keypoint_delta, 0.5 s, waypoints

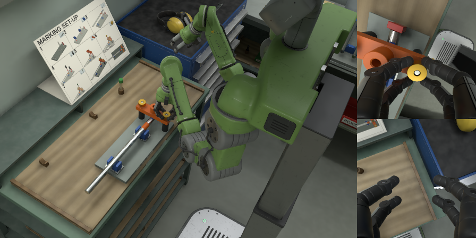R 114 1069 1377, -31 87 38, 78 0 63, 52, tips 19 -34 146, 18 35 147, -18 34 146, -18 -34 146. L 64 1187 1068, 0 100 0, 98 0 -19, 11, tips 19 15 147, 18 -13 147, -18 -13 147, -18 14 147. Base. Camera 1315, 7 75 66, 100 -10 0

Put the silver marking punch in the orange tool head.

R500500500t500500500i500500500m500500500r500500500 L499501500485500492517500508t500484492i500524488m500524488r500476488
